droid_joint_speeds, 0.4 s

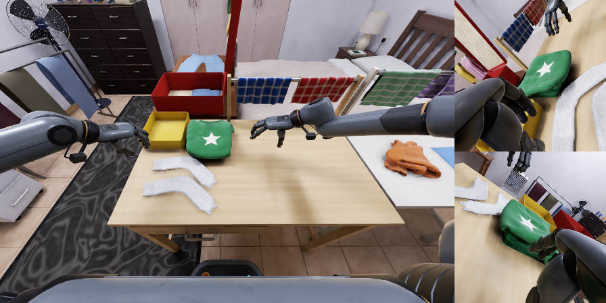R joints 95 70 -128 93 8 33 71, 588 -165 877, 7 19 -98, 30 93 20, 96, tips 17 -13 122, 29 106 123, 6 107 124, -18 107 121. L joints -29 99 21 127 106 -34 -22, 488 313 935, 15 -6 -99, -70 70 -15, 35, tips 16 -21 124, 26 -72 125, 6 -72 125, -15 -73 121. Torso joints 599. Base. Head 0 50. Camera 127 0 1350, 64 0 -77, 0 -100 0

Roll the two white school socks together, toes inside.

[-0.01, 0.00, 0.01, -0.01, 0.00, 0.00, -0.01, 0.00, 0.000, 0.000, 0.000, 0.000, 0.000, 0.000, 0.000, 0.000, 0.000, 0.000, 0.000, 0.000, 0.75, -0.58, -0.52, -0.36, -0.12, -0.72, -0.52, 0.63, 0.000, 0.000, 0.000, 0.000, 0.000, 0.000, 0.000, 0.000, 0.000, 0.000, 0.000, 0.000, 0.003, 0.000, 0.000, 0.000, 0.00, 0.00]
